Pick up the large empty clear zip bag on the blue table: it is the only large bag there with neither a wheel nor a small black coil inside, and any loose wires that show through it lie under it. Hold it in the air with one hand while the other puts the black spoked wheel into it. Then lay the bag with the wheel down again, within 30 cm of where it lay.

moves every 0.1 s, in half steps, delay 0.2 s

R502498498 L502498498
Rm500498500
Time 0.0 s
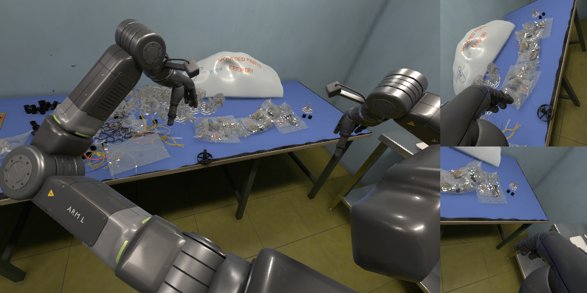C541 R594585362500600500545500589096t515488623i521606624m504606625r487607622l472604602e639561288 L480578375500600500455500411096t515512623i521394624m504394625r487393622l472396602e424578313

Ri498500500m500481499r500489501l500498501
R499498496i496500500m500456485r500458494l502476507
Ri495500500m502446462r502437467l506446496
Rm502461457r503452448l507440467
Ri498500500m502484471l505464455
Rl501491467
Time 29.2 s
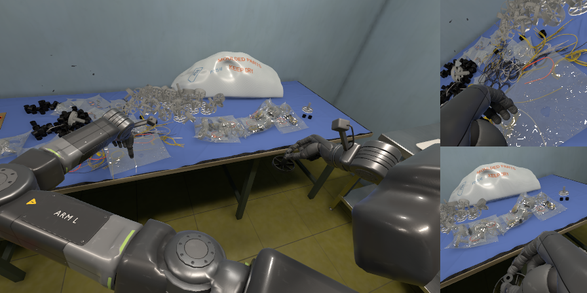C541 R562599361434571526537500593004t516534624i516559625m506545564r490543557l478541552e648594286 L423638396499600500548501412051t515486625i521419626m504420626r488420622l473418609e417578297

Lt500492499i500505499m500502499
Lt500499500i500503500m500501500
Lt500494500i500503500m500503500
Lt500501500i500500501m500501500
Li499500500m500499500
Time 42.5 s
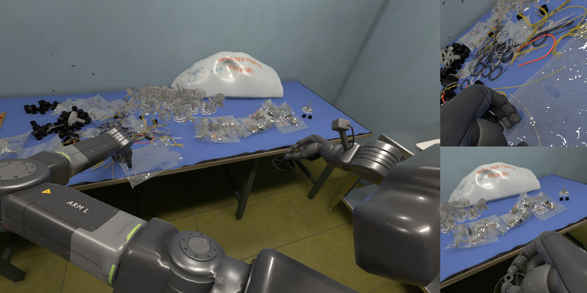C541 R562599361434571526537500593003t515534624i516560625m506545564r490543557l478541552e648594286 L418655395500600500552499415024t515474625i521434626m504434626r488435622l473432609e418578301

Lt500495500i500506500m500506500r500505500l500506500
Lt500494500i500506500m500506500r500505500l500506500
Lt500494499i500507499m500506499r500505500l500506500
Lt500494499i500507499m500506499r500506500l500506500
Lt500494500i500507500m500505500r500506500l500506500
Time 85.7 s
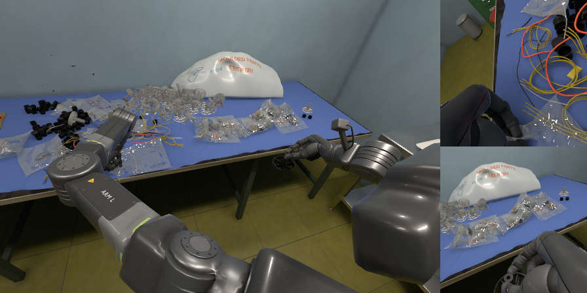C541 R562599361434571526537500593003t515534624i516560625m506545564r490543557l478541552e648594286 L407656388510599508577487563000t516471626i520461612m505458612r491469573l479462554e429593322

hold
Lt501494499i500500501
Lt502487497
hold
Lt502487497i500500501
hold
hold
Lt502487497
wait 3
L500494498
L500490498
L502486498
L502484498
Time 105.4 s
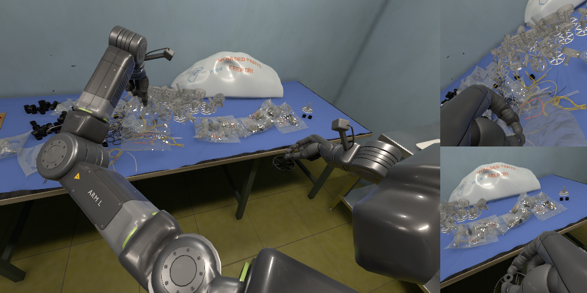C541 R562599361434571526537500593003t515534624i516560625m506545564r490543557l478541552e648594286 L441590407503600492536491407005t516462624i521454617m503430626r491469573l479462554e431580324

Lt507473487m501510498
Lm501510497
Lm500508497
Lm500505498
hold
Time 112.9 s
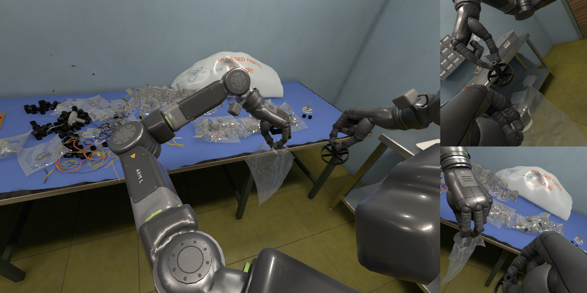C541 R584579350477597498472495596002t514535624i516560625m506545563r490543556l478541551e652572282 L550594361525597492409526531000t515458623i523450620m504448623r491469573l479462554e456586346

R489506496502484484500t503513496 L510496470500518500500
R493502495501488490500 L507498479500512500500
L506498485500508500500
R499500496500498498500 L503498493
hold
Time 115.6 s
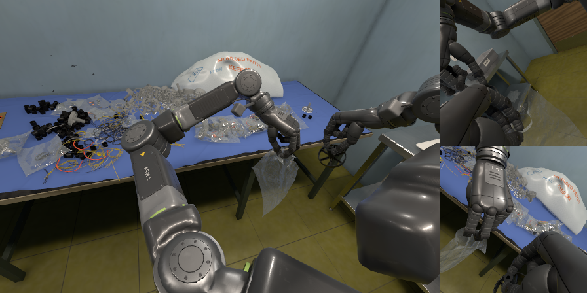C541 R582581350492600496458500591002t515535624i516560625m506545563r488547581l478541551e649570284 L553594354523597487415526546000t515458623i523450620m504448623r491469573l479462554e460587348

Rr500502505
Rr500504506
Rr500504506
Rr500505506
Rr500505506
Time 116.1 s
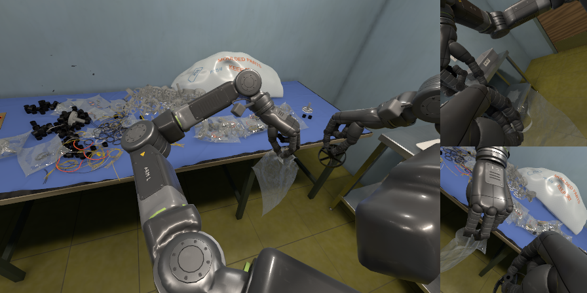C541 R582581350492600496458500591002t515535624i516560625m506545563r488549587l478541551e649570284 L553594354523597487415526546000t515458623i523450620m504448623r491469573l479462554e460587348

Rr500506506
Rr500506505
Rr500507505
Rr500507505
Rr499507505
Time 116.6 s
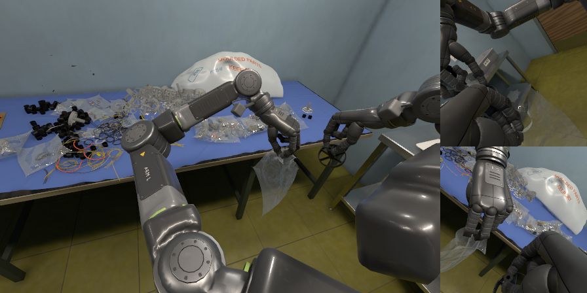C541 R582581350492600496458500591002t515535624i516560625m506545563r488557597l478541551e649570284 L553594354523597487415526546000t515458623i523450620m504448623r491469573l479462554e460587348

Rr499508504
Rr499508504
R501496494
R501496490502502500500
R500494484502508500500
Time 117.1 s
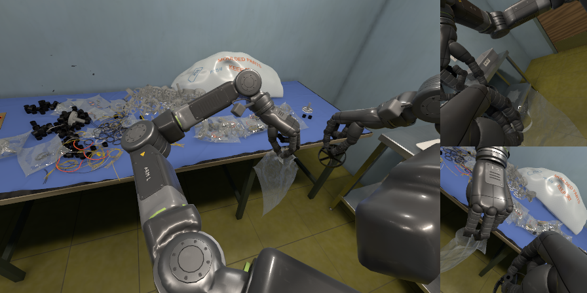C541 R582581350492600496458500591002t515535624i516560625m506545563r487570604l478541551e649570284 L553594354523597487415526546000t515458623i523450620m504448623r491469573l479462554e460587348

R498494474504512501500
R497492466504516501500
R496490458506520501500
R493488454506522499500
R493490454506522499500
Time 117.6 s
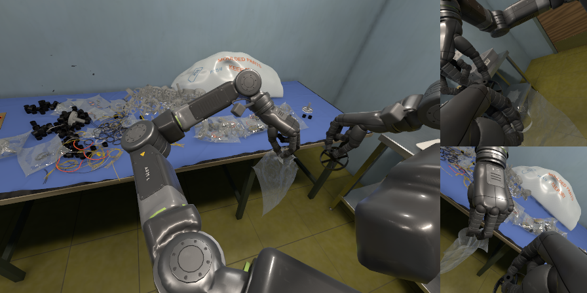C541 R581580345491600500466497594002t515535624i516560625m506545563r487571605l478541551e652569281 L553594354523597487415526546000t515458623i523450620m504448623r491469573l479462554e460587348

R490492459504522499500
R483498464504520499500
R476504471504518499500 L502498500
R467512479502514500500 L505498503
R461516485502512500500 L507498509e507492503
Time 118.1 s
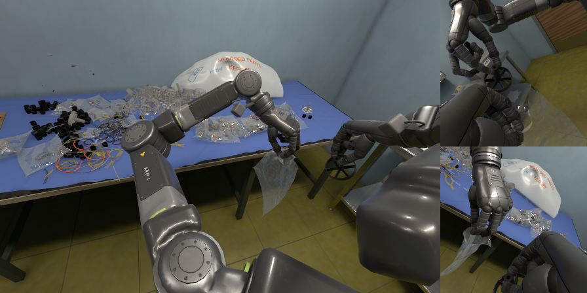C541 R579579335492600506483493598002t515535624i516560625m506545563r487571605l478541551e652564279 L553594354523597487415526546000t515458623i523450620m504448623r491469573l479462554e460587348

R458518488502512500500 L512498516
R458518488502512500500 L516496524
R458518488502512500500 L519498532
R458518488502510500500 L521498535
R458518488502510498500 L522498537
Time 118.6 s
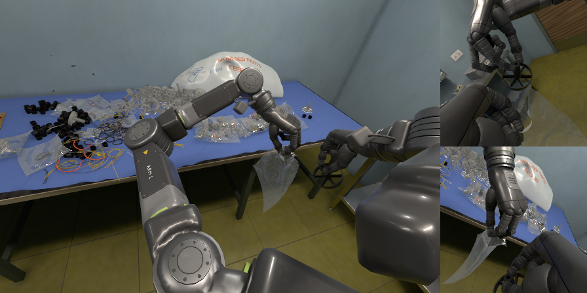C541 R568584332493599509495491600002t515535624i516560625m506545563r487571605l478541551e646561284 L556594360523597487415526546000t515458623i523450620m504448623r491469573l479462554e464586350

R460518488502510498500 L521496535
R466516491502510500500 L518496530
R475512492502508500500 L513498522
R483506492 L510498513
R489502496500502500500 L507498505
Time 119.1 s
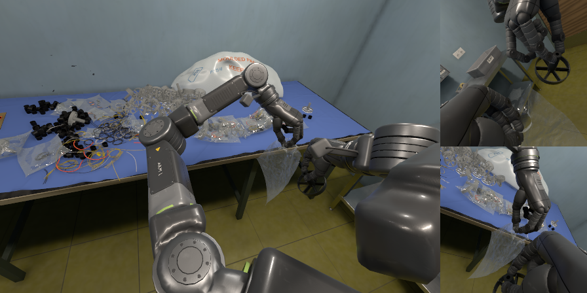C541 R559588331495599510503490599002t515535624i516560625m506545563r487571605l478541551e637559289 L560594368523597487415526546000t515458623i523450620m504448623r491469573l479462554e471586352

hold
hold
L500496498
hold
hold
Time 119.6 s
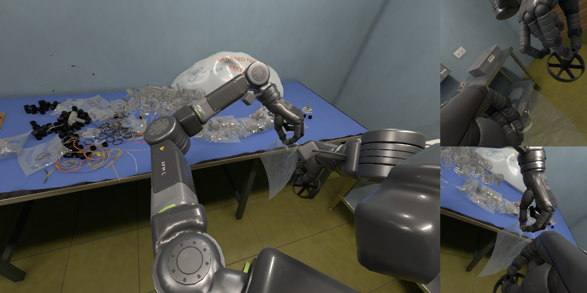C541 R557589330495599510505490599002t515535624i516560625m506545563r487571605l478541551e636559290 L561594369522597487415526546000t515458623i523450620m504448623r491469573l479462554e472585353

hold
hold
hold
Rr500506503
Rr501495502
Rr501500503
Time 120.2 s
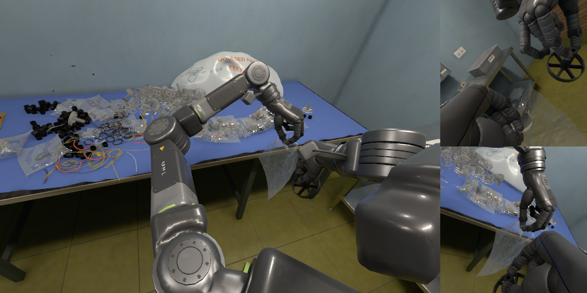C541 R557589330495599510505490599002t515535624i516560625m506545563r487571605l478541551e636559290 L561594369523597487415526546000t515458623i523450620m504448623r491469573l479462554e472585353

Rr501505503
Rr500509503
Rr499510502
Rr499510502
Rr499510501
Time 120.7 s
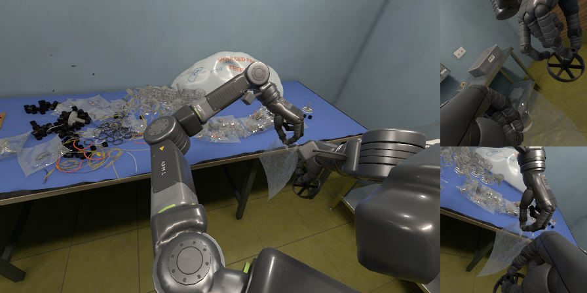C541 R557589330495599510505490599002t515535624i516560625m506545563r488579611l478541551e636559290 L561594369523597487415526546000t515458623i523450620m504448623r491469573l479462554e472585353

Rr499510501
Rr499511500
Rr499511499
Rr499511499
hold
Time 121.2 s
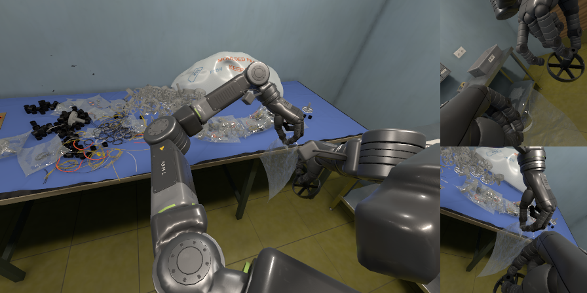C541 R557589330495599510505490599002t515535624i516560625m506545563r486595612l478541551e636559290 L561594369523597487415526546000t515458623i523450620m504448623r491469573l479462554e472585353

hold
Rr502496504
Rr501500502
Rr499510498
Rr498511497
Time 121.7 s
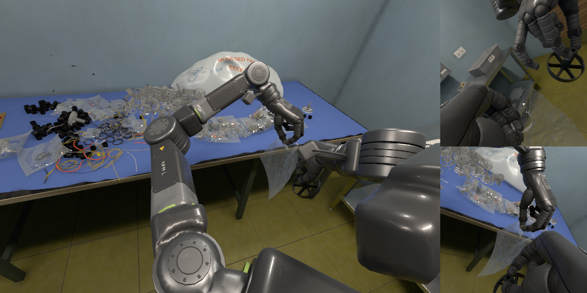C541 R557589330495599510505490599002t515535624i516560625m506545563r487602614l478541551e636559290 L561594369523597487415526546000t515458623i523450620m504448623r491469573l479462554e472585353

Rr499510497
Rr499506499
Rr500505499
Rr500504499
hold
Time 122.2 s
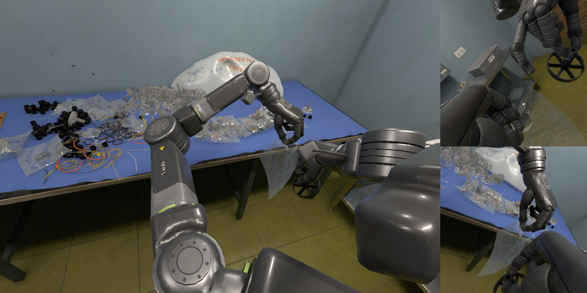C541 R557589330495599510505490599002t515535624i516560625m506545563r485617611l478541551e636559290 L561594369523597487415526546000t515458623i523450620m504448623r491469573l479462554e472585353

hold
Rr501497504
Rr500503500
Rr499505499
Rr499507497
Rr499505498
Rr500504499
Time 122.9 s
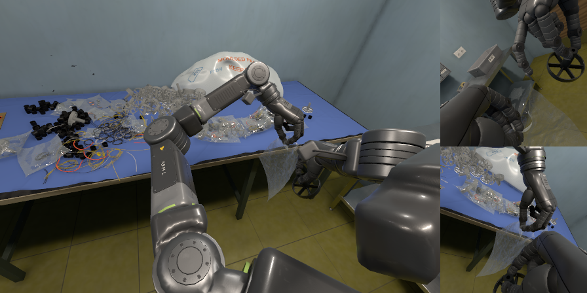C541 R557589330495599510505490599002t515535624i516560625m506545563r485623610l478541551e636559290 L561594369523597487415526546000t515458623i523450620m504448623r491469573l479462554e472585353

Rr500504499
hold
hold
Rr499504498
hold
Rr499504498
Rr500503498
Rr500503498
Rr500503498
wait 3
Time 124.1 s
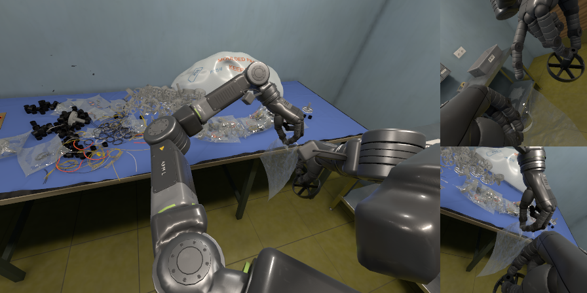C541 R557589330495599510505490599002t515535624i516560625m506545563r483637604l478541551e636559290 L561594369523597487415526546000t515458623i523450620m504448623r491469573l479462554e472585353

R500496498498500500500
R498494500494502499500
R495492505488502498500e486480502
R493492507481502497500e477466497
R491488509477502497500e472470502
R491488509475502498500e469486511
R492486511475502498500e468490513 L502496498
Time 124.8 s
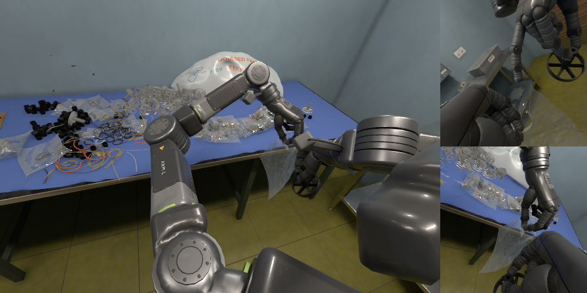C541 R556588331497600501506499600002t515535624i516560625m506545563r483637604l478541551e632554290 L561594369523597487415526546000t515458623i523450620m504448623r491469573l479462554e472586353

R492490511477502497500e465482509
R494496511481502497500e470480504
R496500511488502498500e478482501
R499510508494502499500e490498503
R501516510e495504505
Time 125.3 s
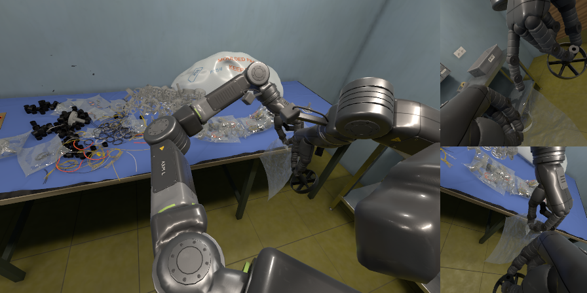C541 R554586334500598482508518598002t515535624i516560625m506545563r483637604l478541551e625550291 L561594370522597487415526546000t515458623i523450620m504448623r491469573l479462554e472586353

R503520508
R501518508500500500500
R501512506
R501508504
hold
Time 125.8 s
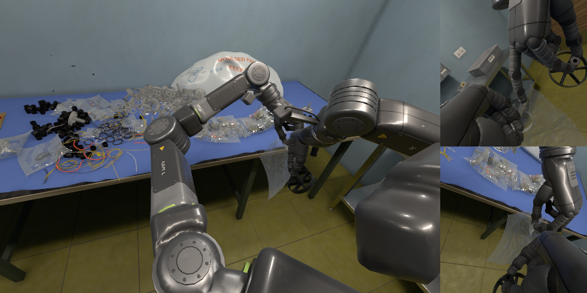C541 R554590337500598480509520598002t515535624i516560625m506545563r483637604l478541551e625551292 L561594369522597487415526546000t515458623i523450620m504448623r491469573l479462554e472585353

hold
R501498496
hold
hold
R502500500
R503504504
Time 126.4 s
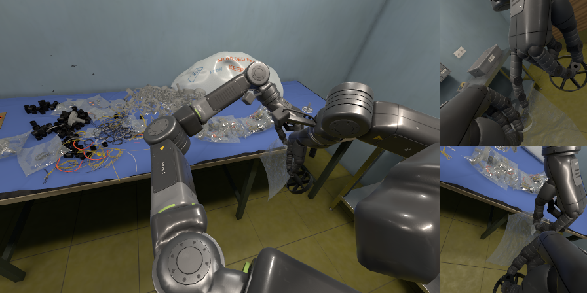C541 R554591337500598480509520598002t515535624i516560625m506545563r483637604l478541551e625552292 L561594369523597487415526546000t515458623i523450620m504448623r491469573l479462554e472585353

R501508508
R501512510
R501514510
R503516508
R503516506
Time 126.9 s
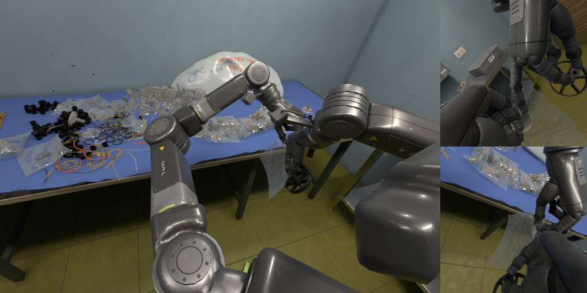C541 R554594339500598480509520598002t515535624i516560625m506545563r483637604l478541551e625553293 L561594370523597487415526546000t515458623i523450620m504448623r491469573l479462554e472585353

R505516503
R505514503500500500500
R502510502
R502504500
hold
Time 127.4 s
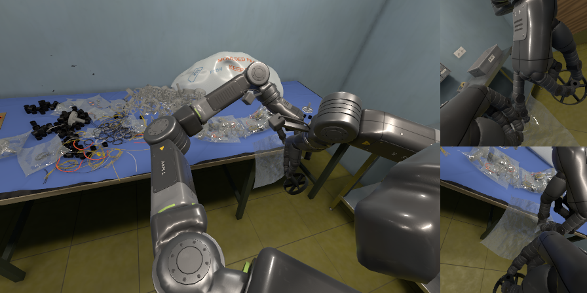C541 R555598341500598479509521597002t515535624i516560625m506545563r483637604l478541551e625556294 L561594369522597487415526546000t515458623i523450620m504448623r491469573l479462554e472585353

hold
hold
hold
hold
hold
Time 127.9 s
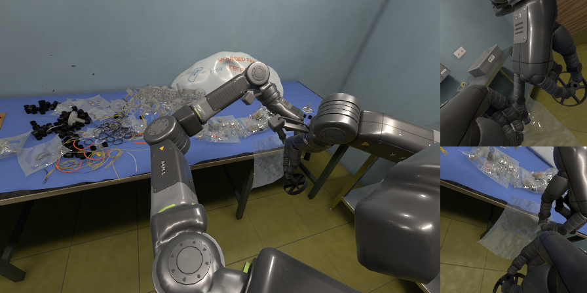C541 R555598341500598479509521597002t515535624i516560625m506545563r483637604l478541551e625556294 L561594369523597487415526546000t515458623i523450620m504448623r491469573l479462554e472585353

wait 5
R502498498
R504498499
R508498503
R511498504
R513498504
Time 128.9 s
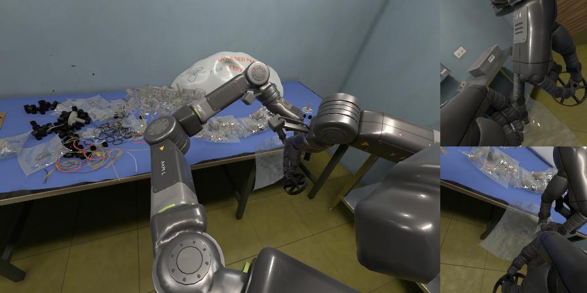C541 R555598342500598479509521597002t515535624i516560625m506545563r483637604l478541551e625556294 L561594369523597487415526546000t515458623i523450620m504448623r491469573l479462554e472585353

R513498504
R510498503
R506498501
hold
hold
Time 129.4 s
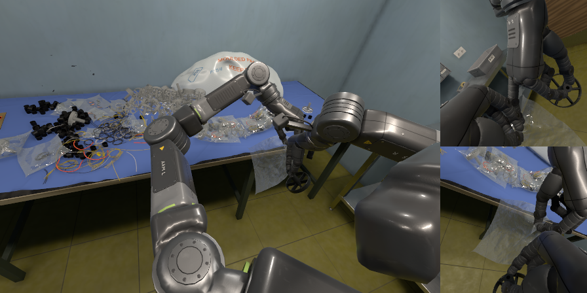C541 R558598343500598479509521597002t515535624i516560625m506545563r483637604l478541551e627557294 L561594369523597487415526546000t515458623i523450620m504448623r491469573l479462554e472585353

hold
R505496495498494500500
R511496494498488500500
R521494491496482501500
R525494488496480501500
R527494490494478501500
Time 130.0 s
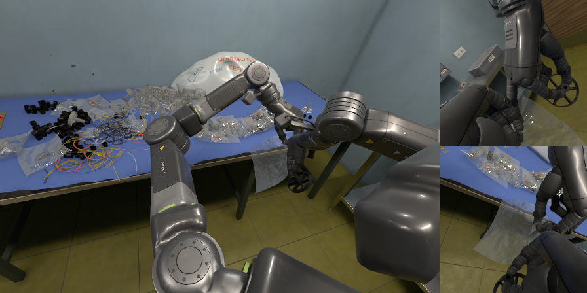C541 R560598343501597478502522597002t515535624i516560625m506545563r483637604l478541551e629557293 L561594370523597487415526546000t515458623i523450620m504448623r491469573l479462554e472585353

R525494490494476501500
R527494490494474501500
R527494488496474501500
R527494488496476501500
R525494488496476501500
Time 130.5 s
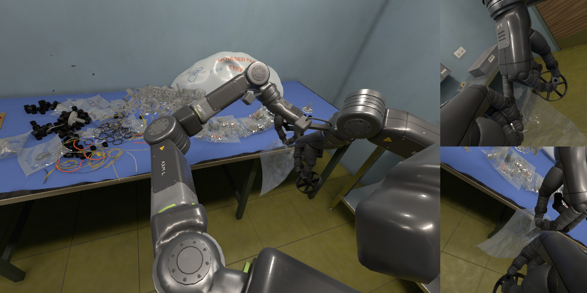C541 R566597341505596474484526595002t515535624i516560625m506545563r483637604l478541551e635560291 L561594370523597487415526546000t515458623i523450620m504448623r491469573l479462554e472585353

R521496491494480501500
R515496492496486501500
R509496495498492500500
hold
hold
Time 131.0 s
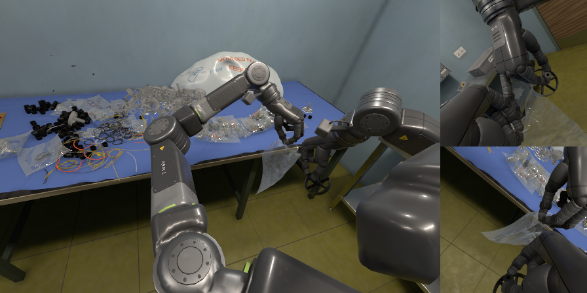C541 R571597339509596472469529590002t515535624i516560625m506545563r483637604l478541551e639562289 L561594370523597487415526546000t515458623i523450620m504448623r491469573l479462554e472585353

hold
hold
hold
hold
hold
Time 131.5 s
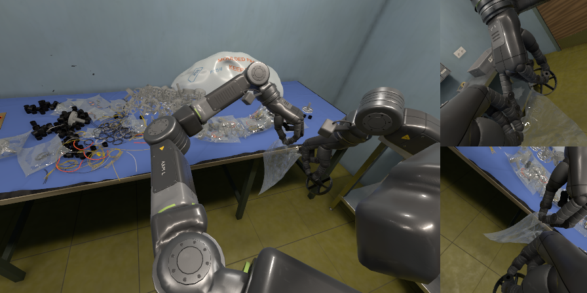C541 R571596339510596472468530590002t515535624i516560625m506545563r483637604l478541551e639562289 L561594370523597487415526546000t515458623i523450620m504448623r491469573l479462554e472585353

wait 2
R501494496 L500498498500500498500
R505490493 L497498496497500494500
R508482489 L495498497494500489500
R512476484 L493498497492500485500
R514468482 L492498497489500479500
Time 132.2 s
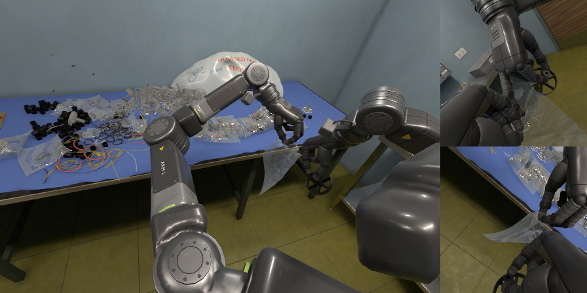C541 R571596339510596472468530590002t515535624i516560625m506545563r483637604l478541551e639562289 L561594369525596486416528546000t515458623i523450620m504448623r491469573l479462554e471587352

R516464484502502500500 L490500497487500478500
R517462491 L488500498486500476500e472528488
R518464501502504502500 L487500496486500474500e472526488
R519466517501504504500 L489500496486500474500
R518470530503504506500 L489500496484500474500
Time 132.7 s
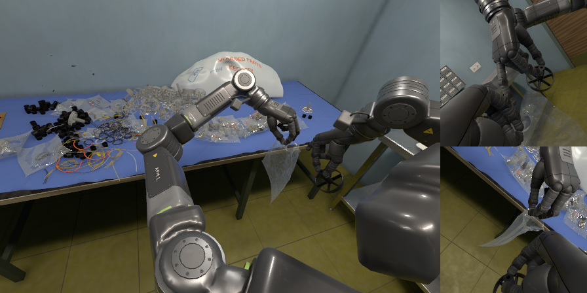C541 R575588336509596473469529591002t515535624i516560625m506545563r483637604l478541551e641558286 L559594369542588477423548542000t515458623i523450620m504448623r491469573l479462554e465593350

R518472540503504506500 L490500497484500476500
R519472544503506506500 L490502497486500476500
R517470544503506506500 L489502496486500476500e492548487
R517470546505506505500 L489500496486500474500e498558484
R517472546505506505500 L491502495484500474500e504562483
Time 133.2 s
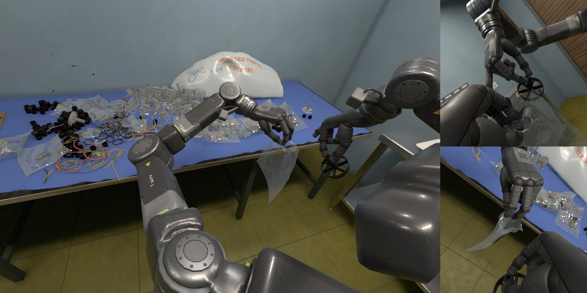C541 R579580346503597474472526592002t515535624i516560625m506545563r483637604l478541551e639557287 L556594368561572467437570534000t515458623i523449620m504448623r491469573l479462554e460602346

R519474544505506505500 L491500495486500476500e504556483
R516476538505506505500 L491502495487500478500i497510494e506550485
R513480532 L493500495489500481500e506542487
R509482523503504504500 L495500497492500487500
R506490513 L497500496495500491500i499510495e509524495
